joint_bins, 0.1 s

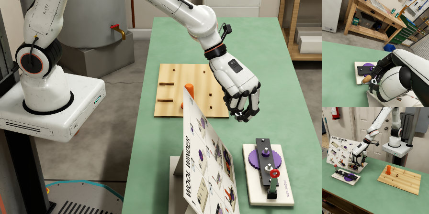R joints -9 17 105 -44 35 48, 692 53 147, -2 1 -100, 93 -36 -2, 9, tips 22 52 175, 34 82 177, 9 84 177, -14 60 80, -31 59 72. Torso joints 542. Base. Camera 879 -1083 981, -29 76 -58, 94 34 -2

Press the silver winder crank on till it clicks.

135 138 116 151 120 96 0 128 128 128 128 128 128 128 128 128 128 128 128 128 128 128 128 128 128 128
